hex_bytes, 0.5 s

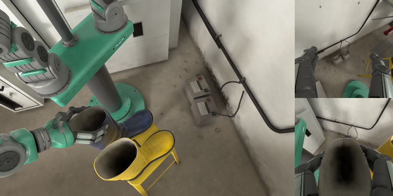R -204 518 187, 60 60 53, 67 0 -75, 73, tips 0 -46 145, 12 42 147, -12 46 147. L 181 478 858, 64 68 -36, -38 -13 -92, 126, tips 0 75 145, 12 -74 147, -12 -74 147. Camera 1508, -7 89 44, 100 7 0

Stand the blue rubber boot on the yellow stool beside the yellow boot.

8CA7FC72680080080021C8006F68008009307F88009038028007FF7FF800800800000800800800800800800800800800
